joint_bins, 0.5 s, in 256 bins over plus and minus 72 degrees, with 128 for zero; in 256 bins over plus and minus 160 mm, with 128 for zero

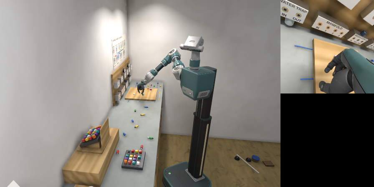R joints 57 122 -98 116 39 -38 93, 224 -604 100, 0 0 -100, 48 -88 0, 12, tips 15 28 124, 15 66 126, 6 43 74, -10 40 66, -21 39 59. Torso joints 776. Base. Camera 979 1096 866, -37 -84 -39, -91 40 0

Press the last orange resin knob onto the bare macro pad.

125 129 122 100 149 138 123 31 128 128 128 128 128 128 128 128 128 128 128 128 128 128 128 129 128 128 128
